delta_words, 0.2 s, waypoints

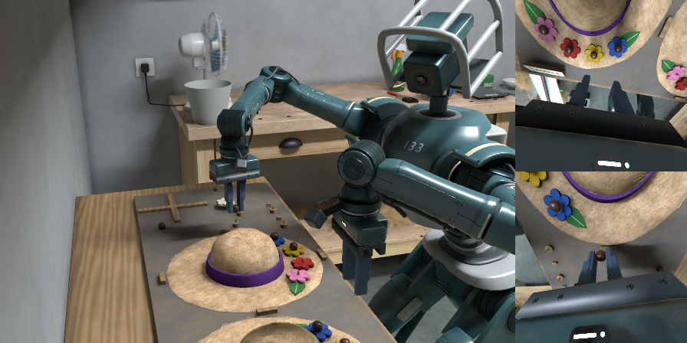R -63 548 1268, -1 100 0, -90 -1 -44, 17. L 155 499 838, -1 100 1, -25 -1 97, 40. Base. Camera 639, -1 34 94, 100 2 0

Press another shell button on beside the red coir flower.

R right 54 down 1 near 27 tipaway 0 close 9 L right 0 B500500500
